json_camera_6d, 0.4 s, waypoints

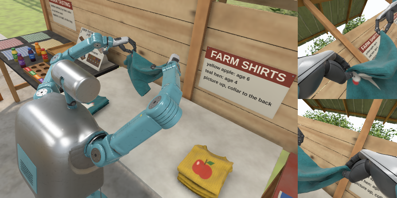R 113 -179 1098, -11 19 97, 46 -86 22, 0, tips 16 43 122, 21 56 125, 5 55 124. L -97 -296 1246, 60 50 63, -74 64 20, 0, tips 17 -42 122, 21 -58 125, 4 -56 124. Base. Camera 906, 4 -80 -60
{"right": {"position": [0.113, -0.179, 1.098], "rotation": [-0.878, -0.478, -0.009, 0.464, -0.857, 0.222], "gripper": 0.000, "thumb": [0.016, 0.043, 0.122], "index": [0.021, 0.056, 0.125], "middle": [0.005, 0.055, 0.124]}, "left": {"position": [-0.097, -0.296, 1.246], "rotation": [0.303, 0.583, -0.754, -0.739, 0.643, 0.201], "gripper": 0.000, "thumb": [0.017, -0.042, 0.122], "index": [0.021, -0.058, 0.125], "middle": [0.004, -0.056, 0.124]}, "base": [0.000, 0.000, 0.000]}

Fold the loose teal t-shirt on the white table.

{"right": {"position": [0.109, -0.192, 1.092], "rotation": [-0.889, -0.459, -0.005, 0.449, -0.872, 0.193], "gripper": 0.000, "thumb": [0.017, 0.057, 0.116], "index": [0.020, 0.045, 0.120], "middle": [0.004, 0.052, 0.123]}, "left": {"position": [-0.097, -0.293, 1.246], "rotation": [0.311, 0.578, -0.754, -0.742, 0.643, 0.187], "gripper": 0.000, "thumb": [0.017, -0.055, 0.117], "index": [0.020, -0.045, 0.120], "middle": [0.004, -0.051, 0.122]}, "base": [0.000, 0.000, 0.000]}
